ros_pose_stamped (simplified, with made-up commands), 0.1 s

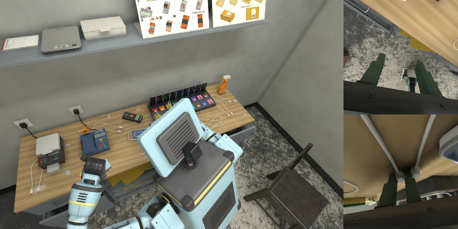R 546 -170 816, 19 -67 -72, 96 28 0, 15. L 429 340 1101, 26 0 -97, 0 -100 0, 56. Base. Camera -21 333 2036, 41 -47 -78, -69 -72 6
right_pose: {position: {x: 0.5457, y: -0.1705, z: 0.8156}, orientation: {x: 0.557, y: 0.741, z: -0.228, w: 0.299}}
right_gripper: {position: 0.0154}
left_pose: {position: {x: 0.4285, y: 0.3399, z: 1.1007}, orientation: {x: 0.992, y: -0.001, z: 0.129, w: 0.001}}
left_gripper: {position: 0.0555}
base: {forward: 0.0000, left: 0.0000, turn_left: 0.000}

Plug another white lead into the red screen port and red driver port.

right_pose: {position: {x: 0.5457, y: -0.1705, z: 0.8146}, orientation: {x: 0.557, y: 0.741, z: -0.228, w: 0.298}}
right_gripper: {position: 0.0004}
left_pose: {position: {x: 0.4290, y: 0.3398, z: 1.1006}, orientation: {x: 0.992, y: -0.001, z: 0.129, w: 0.001}}
base: {forward: 0.0000, left: -0.0001, turn_left: 0.000}
